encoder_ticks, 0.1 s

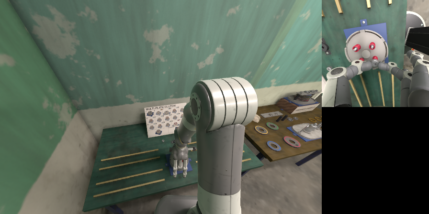R joints -18 19 -10 140 3 25 172, 395 51 96, 0 0 -100, -100 -3 0, 13, tips 0 -20 159, 30 94 176, 0 16 161, -30 94 176. Torso joints 804. Base. Camera 26 159 864, 78 2 -63, 3 -100 0
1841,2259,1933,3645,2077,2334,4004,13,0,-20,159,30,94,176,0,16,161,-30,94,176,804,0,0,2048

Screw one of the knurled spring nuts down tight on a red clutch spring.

1841,2257,1933,3645,2074,2336,4002,0,0,-10,153,30,94,176,0,0,151,-30,94,176,804,0,0,2048
